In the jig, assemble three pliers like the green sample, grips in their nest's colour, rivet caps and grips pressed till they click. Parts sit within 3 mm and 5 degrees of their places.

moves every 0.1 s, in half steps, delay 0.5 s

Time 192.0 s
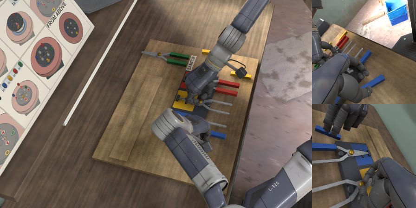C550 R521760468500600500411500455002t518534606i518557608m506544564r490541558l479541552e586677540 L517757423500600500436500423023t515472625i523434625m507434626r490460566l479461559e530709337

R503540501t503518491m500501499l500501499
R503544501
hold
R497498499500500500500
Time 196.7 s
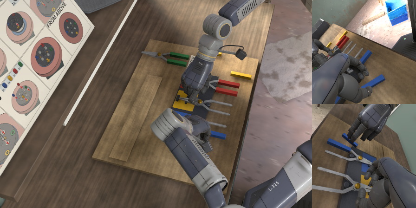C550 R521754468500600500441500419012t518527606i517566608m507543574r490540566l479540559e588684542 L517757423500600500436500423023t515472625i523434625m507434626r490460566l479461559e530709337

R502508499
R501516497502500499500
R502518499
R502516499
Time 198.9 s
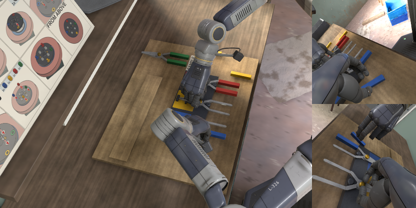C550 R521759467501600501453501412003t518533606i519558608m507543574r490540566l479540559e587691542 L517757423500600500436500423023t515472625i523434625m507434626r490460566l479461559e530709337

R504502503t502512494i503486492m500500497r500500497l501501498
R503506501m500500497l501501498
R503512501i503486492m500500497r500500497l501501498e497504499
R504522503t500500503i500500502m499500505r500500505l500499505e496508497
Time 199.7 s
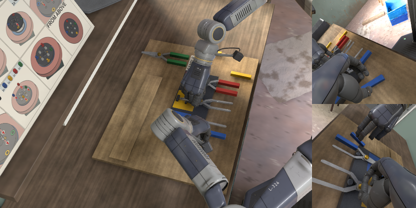C550 R521759467500600500452501412000t518541603i520551605m507543569r491540561l479540555e587691542 L517757423500600500436500423023t515472625i523434625m507434626r490460566l479461559e530709337

R504550507i499503503
Rt500497506i499504504
Rt500496505i499500503m500500499r500500499l500500499
Rm500500498r499500498l500500498
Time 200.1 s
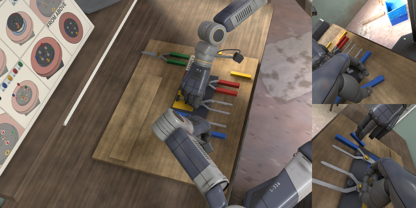C550 R520760466499600500452500412000t518542602i519553605m506543574r491540566l479539560e586691541 L517757423500600500436500423023t515472625i523434625m507434626r490460566l479461559e530709337

R505538504
R505524504m500500498r500501498l500500498
R505510504
R505498504
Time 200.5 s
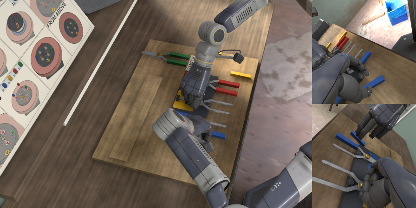C550 R521761467499600500452499412000t518543599i519555603m506544574r491540566l479539560e586692541 L518757423500600500436500423023t515472625i523434625m507434626r490460566l479461559e530709337

R505494504
Rt500498503i500499500m500500499r500500499
Rt500500502i500497499
Rt500502501m500500499l500500499
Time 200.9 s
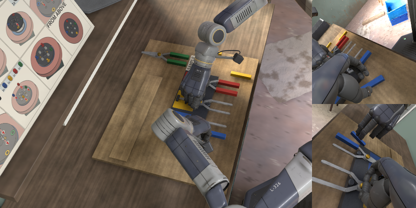C550 R520761466500600500452500412000t518542599i520554603m506544572r490540564l479539558e586692541 L517757423500600500436500423023t515472625i523434625m507434626r490460566l479461559e530709337

R503500501i501496498m500500499r500500499
Rt501503500i501495498m500500499e499494498
Rt500499500i500498498
Rt500492503i499505500m500500502r500500502l501500502
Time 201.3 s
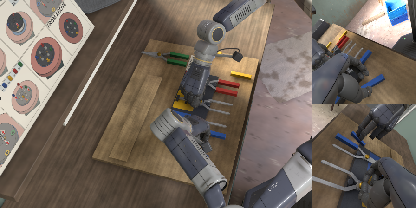C550 R521760467501600501453501412000t518541603i519555607m506544571r490541563l479539557e586691542 L517757423500600500436500423023t515472625i523434625m507434626r490460566l479461559e530709337

Rt500486503i499510501r500499503
Rt499486503i498511501l500500502
Rt499486503m500500502r500500502l500500502
Rt500490502m500500502
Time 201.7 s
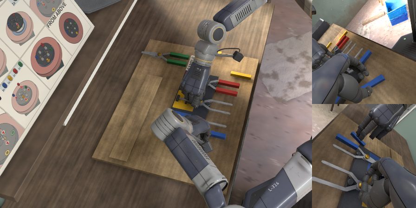C550 R521760467501600501453501412000t518542604i519555607m506544570r490541562l478539556e586690542 L517757423500600500436500423023t515472625i523434625m507434626r490460566l479461559e530709337

Rt500498500m500500502
Rt500502500
R502490499i500499500
R502480499t500502500
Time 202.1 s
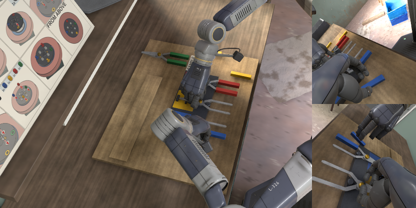C550 R521760467500600501453501412006t518533605i518564608m506544572r491540565l479539558e586690542 L517757423500600500436500423023t515472625i523434625m507434626r490460566l479461559e530709337

R502474499
R502474499
R503482501
hold
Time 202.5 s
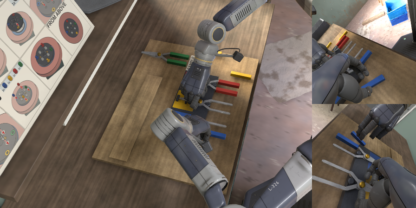C550 R521760467501600501452501412015t517526607i517567608m506544574r490540566l479539560e587690542 L517757423500600500436500423023t515472625i523434625m507434626r490460566l479461559e530709337

hold
hold
L502508499
L504518498
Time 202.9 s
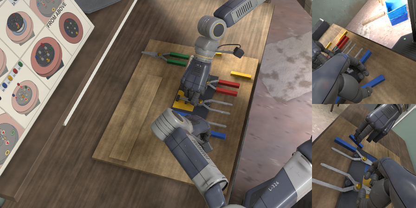C550 R521755467500600501452501412012t517528607i517566608m506544574r490540566l479539560e587688542 L517757423500600500436500423023t515472625i523434625m507434626r490460566l479461559e530709337

L502524499
L502524499
L503518501
L503510501
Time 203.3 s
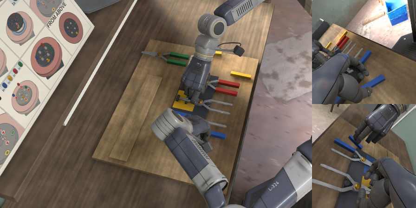C550 R521754467501600501453501412012t517528607i517566608m506544574r490540566l479539560e587688542 L517757423500600500436500423023t515472625i523434625m507434626r490460566l479461559e530709337

hold
L502500499
hold
hold
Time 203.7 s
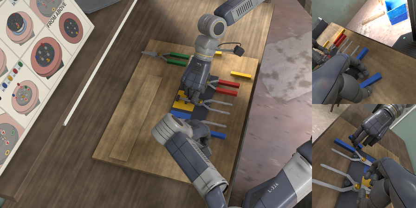C550 R521754467501600501453501412012t517528607i517566608m506544574r490540566l479539560e587688542 L517762423500600499436500423023t515472625i523434625m507434626r490460566l479461559e531711337

Rt500500501i500501502m500500501
Rt501494508i499509511m499501512
Rt501479517i501523517m498511533
Rt500468516i505533514m498539547
Rt498469508i504529504m500559537
Ri506515499m502546517
Rt498490498i503506499m502529503
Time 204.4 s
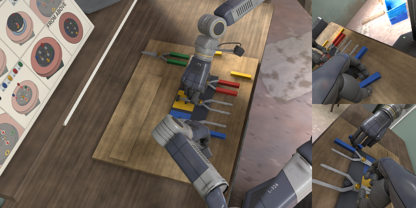C550 R521754467501600501453501412012t517528607i517566608m506544574r490540566l479539560e587688542 L517763423500600500436500423023t515472625i523434625m507434626r490460566l479461559e531712337

Rm501511500
hold
Rt499507501i500497501m500497500 Lt500495500i500503500m500504500
Rt500511502i501490501m500488500 Lt500494500i500505500m500506500
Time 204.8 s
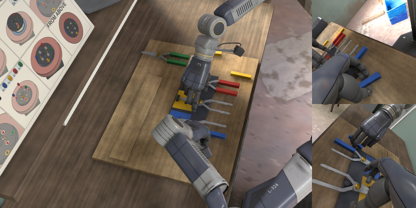C550 R521754467501600501453501412063t518502625i519596626m504565617r490540566l479539560e587688542 L517763423500600500436500423023t515472625i523434625m507434626r490460566l479461559e531712337

Rt500513501i501489500 Lt500494500i500505500m500506500
Rt500512500i500491500m500489500 Lt500495500i500505500m500506500
Rt500510499i500491499m500489499 Lt500495500i500505500m500506500
Rt500511500i500489500m500488500 Lt500500499i500505500m500501500
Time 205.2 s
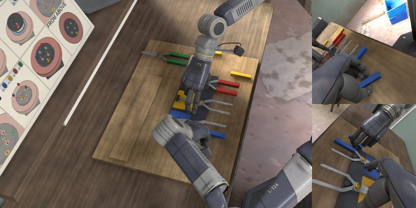C550 R521754467501600501453501412096t515488623i523604625m506606626r490540566l479539560e587688542 L517763423500600500436500423023t515472625i523434625m507434626r490460566l479461559e531712337

Rt500513500i500489500m500488500 Lt500494498i500502499m499503498
Rt500512500i500488500m500488500 Lt501488496i499503498m499505497r500500497l500500498
Rt500510500i500488500m500488500 Lt502482494i499505497m499507496
Rt500509500i500488500m500488500 Lt502484495r500500497l501500497
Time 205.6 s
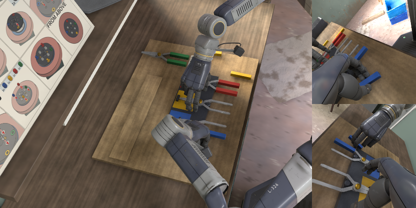C550 R521754467501600501453501412076t515502625i524593626m506594626r490540566l479539560e587688542 L517763423500600500436500423012t515467625i524439626m507440626r490460566l479461559e531712337

Rt500509500i500494500m500495500 Li499507498m500508497r500500497l501499497
Rt500503500i500494500m500495500 Lr500500497
Rt500503500 Lr500500497l500500498
Rt500502499i500497499m500497499 Lr500500497l500500498
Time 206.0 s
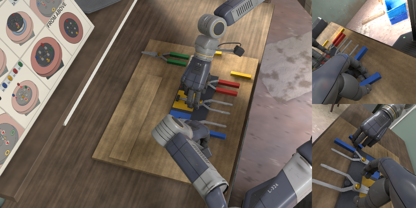C550 R521754467501600501453501412052t515514625i524581626m506581625r490540566l479539560e587688542 L517763423500600499436500423011t515467625i524441626m506441626r490460566l479461559e531712337

R503496501t500502500i500499500m500499500
R505482518500496500500 L502490499m499508496r500499497l500499498
R509466538500494500500 L503476501
R516472569500492500500e545502521 L506456503501498502500e495478496
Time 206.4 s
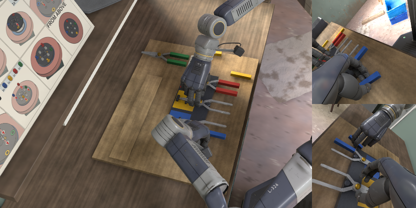C550 R521754467501600501453501412028t515526625i524569626m506569625r490540566l479539560e587688542 L517763423500600500436500423009t515465624i524441625m507441626r490460561l479460555e531712337

R520488594500490500500e557514527 L515444508501494502500r499499499l500499499e495470494
R522498606500488500500e558522524 L548456522500484500500e500478491
R522500606500486500500e550522519 L580478537499474498500e504492491
R522498606500488500500e543518513 L598494544500470500500m499507497r500499499e503496494
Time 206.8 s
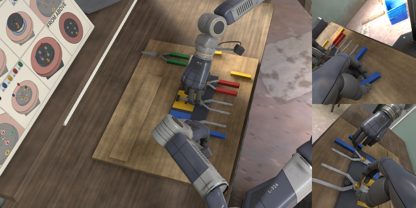C550 R521753469501600501454501411024t515528624i524566626m506566625r490540566l479539560e588688543 L517762423500600500436500423009t515465624i524441625m507441626r490460559l479460553e531712337

R521498604500488500500e534514509 L598498545500470500500e496496502
R521500604500486500500e526510507 L596504545502472499500e489494517
R521500604500486500500e518506504 L587512540502474499500e484494524
R520506602502488499500e510506502 L559526526502482499500e488502520
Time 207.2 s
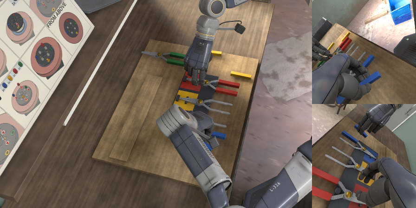C550 R524749484500600501459501409024t515528625i524566626m506566625r490540566l479539560e600690548 L519754424499600500439500420009t515465624i524441625m507442626r490459557l478459552e531707335

R518512594502490499500e500506500 L529534512500490500500
R513528563502492499500 L510526502
R508542532
R505532509 L501500497
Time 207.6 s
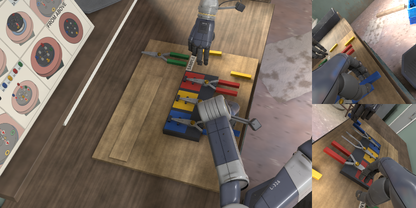C550 R529749511500600500469500405024t515528625i524566626m506566625r490540566l479539560e609693550 L542753435500600499460499408009t515465624i524441625m506442626r490458556l478459551e530706336

Lt500486496r500499499
hold
hold
hold
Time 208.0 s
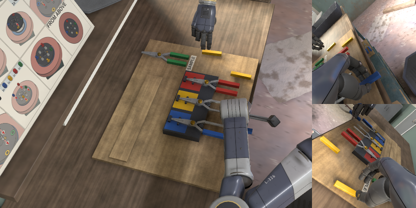C550 R532751529500600500476500403024t515528625i524566626m506566625r490540566l479539560e611695551 L551758439500600499468499405009t515465624i524441625m506442626r490458556l478459551e528706339

hold
hold
R499498498
hold
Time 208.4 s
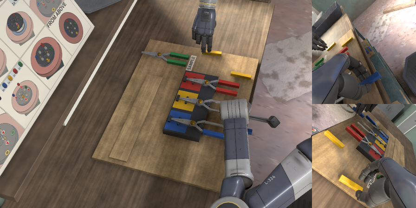C550 R533757532500600500477500403024t515528625i524566626m506566625r490540566l479539560e611698550 L551759439500600499469499405009t515466625i524441625m506442626r490457556l478459551e528707339

hold
hold
L499498498502502499500
L495498498502506499500
L493498499
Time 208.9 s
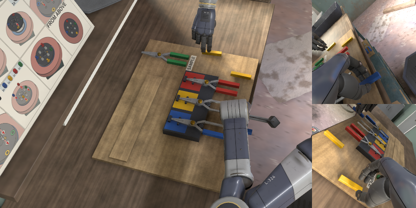C550 R533757532500600500477500403024t515528625i524566626m506566625r490540566l479539560e611698550 L551759439500600499469499405009t515465625i524441625m506442626r490457556l478459551e528707339

L494500501
L495500503
L496498502
L496498500
L496500500
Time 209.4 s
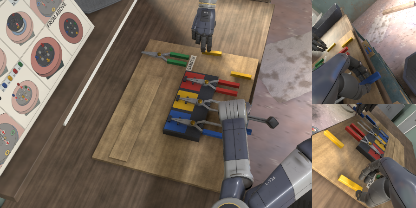C550 R533757532500600500477500403024t515528625i524566626m506566625r490540566l479539560e610698550 L550758439500600500467500406009t515465625i524441625m506442626r490457556l478459551e529707339

L497500499
hold
hold
L492500502
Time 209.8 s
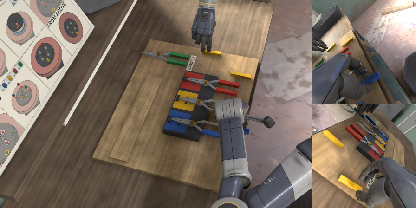C550 R533757532500600500477500403024t515528625i524566626m506566625r490540566l479539560e610698550 L548758440500600500466500406009t515465625i524441625m506442626r490457556l478459551e528707339

L480500506
L469498510
L459498512
L456500514
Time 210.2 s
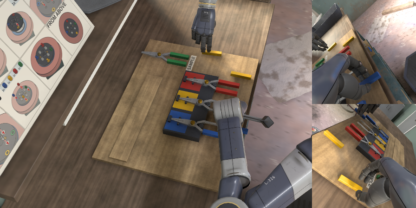C550 R533757532500600500477500403024t515528625i524566626m506566625r490540566l479539560e610698550 L547758440500600500466500406009t515466625i524441625m506442626r490457556l478459551e528707339

L459500512500498500500
L469498510e492494511
L479498507
L490500503
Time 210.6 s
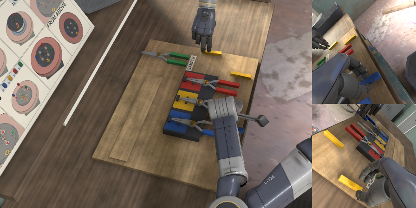C550 R533757532500600500477500403024t515528625i524566626m506566625r490540566l479539560e610698550 L544758441500600500466500406009t515465625i524441625m506442626r490457556l478459551e528708341

hold
hold
Lt501489497i499506498m500505498
Lt500496499i500502499m500502499
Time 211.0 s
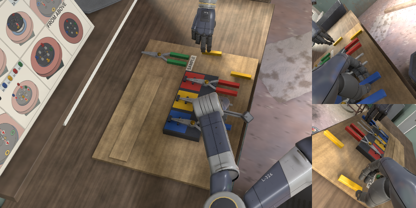C550 R533757532500600500477500403024t515528625i524566626m506566625r490540566l479539560e610698550 L535758444501600500467500406009t515466625i524441625m506442626r490457556l478459551e526708344

Lt500501500i500499500m500499500
Lt500502500i500498500m500498500
Lt500503500i500496500m500497500
Lt500504500i500495500m500496500
Li500497500m500496500r500502504l500501502
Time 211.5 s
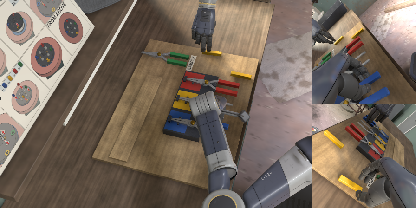C550 R533757532500600500477500403024t515528625i524566626m506566625r490540566l479539560e611698550 L533758445500600500467500406009t515466625i524441625m506441626r490457556l478459551e526708344

Ll500502505
Lr500502507l500501504
Lt500500499
Lr500500504l501500502
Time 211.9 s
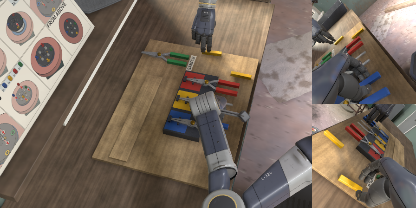C550 R533757532500600500477500403024t515528625i524566626m506566625r490540566l479539560e610698550 L533758445500600500467500406013t515468625i524439625m506440626r490457556l478459551e526708344

Lr500500502
Lr500500502l500500502
Lr500500502l500500502
hold
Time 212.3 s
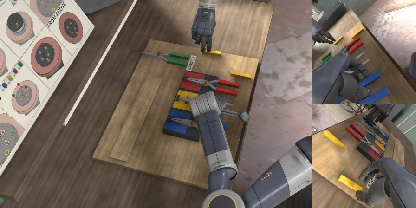C550 R533757532500600500477500403024t515528625i524566626m506566625r490540566l479539560e611698550 L533758445500600500467500406020t515471625i524436625m506436626r490459559l478460554e526708344

L501498497
R503506496 L502488499l500500501
R504516495500498500500 L502478499
R505522497 L503472501l501501501
R502522499 L500472500
R501518497 L502482499
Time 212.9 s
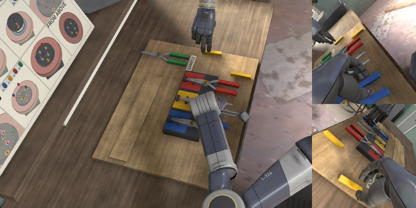C550 R533757532500600500477500403024t515528625i524566626m506566625r490540566l479539560e611698550 L533758445500600500467500406020t515471624i524436625m506435626r490459566l478460558e526708344

R501510497
L501500497
R502500499
hold
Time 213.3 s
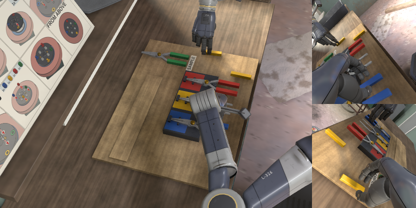C550 R533760531500600500478500402024t515528625i524566626m506566625r490540566l479539560e611700550 L533755445500600500467500406020t515471624i524436625m506435626r490459566l478461559e525706344

hold
Rt500504500i500495500m500496500
Rt500505500i500494500m500495500
R501498497t500505500i500494500m500495500
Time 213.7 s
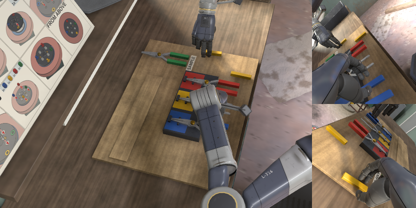C550 R533763531500600500478500402024t515528625i524566626m506566625r490540566l479539560e610701550 L533752445500600500467500406020t515471624i524436625m506435626r490459566l479461560e525705344

Rt500505500i500494500m500495500
Rt500505500i500494500m500495500
Rt500500499i500498500m500494500
Rt500505499i499496499m500498499
Rt501511497i499495498m500497498r500500498l500500498
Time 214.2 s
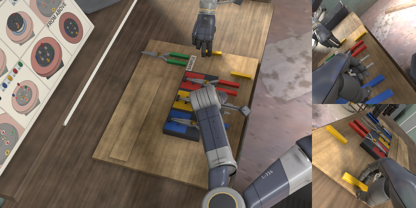C550 R533763531500600500478500402020t515529625i524563626m506564626r490540566l479539560e610701550 L533752445500600500467500406020t515471624i524436625m506435626r490459566l479461560e525705344

Rt501517495i498493497m500496497r500500497
Rt501517495i498492497m500494497l501500497
R502496499i498491497m500493497r500500497 L501494497
R502486499t502516495r499500497l501501498 L496470493500496500500
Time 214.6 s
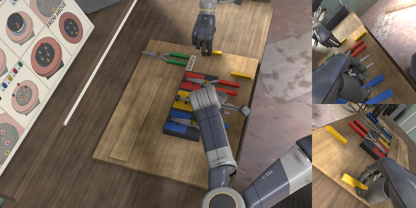C550 R533763531500600500478500402011t515532625i524558627m506559626r490540566l479539560e610701550 L533752445500600500467500406020t515471624i524436625m506435626r490459566l479461560e525705344

R501472497l500500498e499482503 L486450487500490500500e502472490
R503454492m499492497r500500497l500500498e502472504 L462454470500480500500e512472467
R507444483500502500500e507470505 L439472453500470500500e524484456
R518456448r500501497l500501498e521480505 L426490442500464500500e532496449
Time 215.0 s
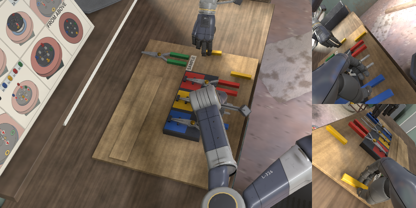C550 R533763531500600500478500402010t515534625i524558626m506559626r491540564l479539558e610701550 L533753445500600500467500406020t515471624i524436625m506435626r490459566l479461560e525705344

R527478414500504500500e528490506 L423500439500462500500e535500450
R531492396l500501498e527496504 L422506437500462500500e532498458
R532496393498504501500e519496501 L424506441500464500500e530498462
R533500395498504501500r500501499l500501498e507494501 L436504452498470501500
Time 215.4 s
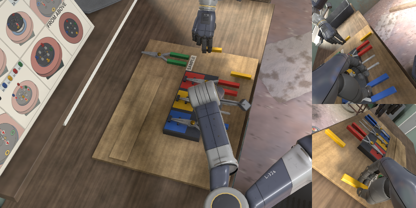C550 R533757531500600500478500402009t515534625i524558626m506559626r490540560l479540555e611698550 L529745442500600500475500403020t515471624i524436625m506435626r490459566l479461560e526700341

R534500394500504500500 L455504467498476501500
R534498394500504500500 L477500483
R533498395498504501500r500501499e481486499 L495498494
R533500395498504501500e471480497
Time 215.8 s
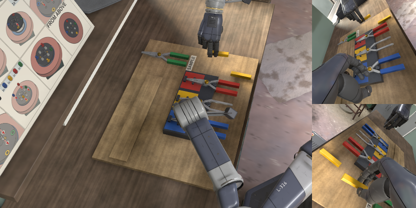C550 R538751515500600501476501403009t515534625i524558626m506558626r490541558l478541553e616695551 L512744429501600500503500400020t515471624i524436625m506435626r490459566l479461560e534700330

R534500396e458478493
R532508402499504498500e451484492
R527516414e443488487
R518528443498502501500e458502488
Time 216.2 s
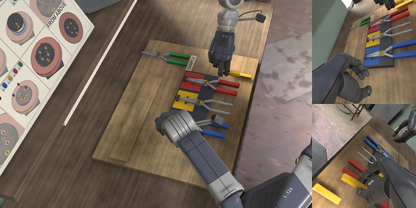C550 R545751492500600501473501404009t515534625i524558626m506558626r490542557l478542551e617693552 L501745422501600500520500402020t515471624i524436625m506435626r490459566l479461560e537700326

R509536475e476508492
R505524493e493510499
Re501508502
hold
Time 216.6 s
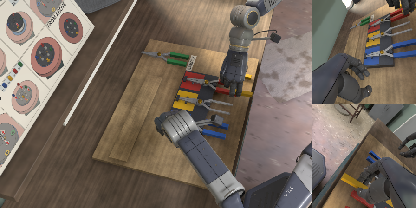C550 R552752469500600501470501405009t515534625i524558626m506558626r490543556l478542551e609688550 L501745421501600500520500402020t515471624i524436625m506435626r490459566l479461560e537699326

hold
R498500501500502500500
R498498501500504500500
R498498501500504500500
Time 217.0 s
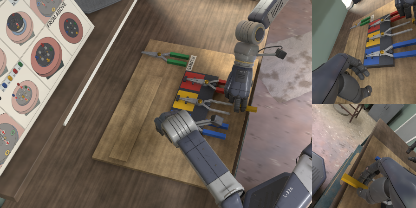C550 R554758461500600500470500405009t515534625i524558626m506558626r490543556l478542551e602688548 L501745421501600500520500402020t515471624i524436625m506435626r490459566l479461560e537699326

R498498501500504500500
R496498502
R495498503
R495500503
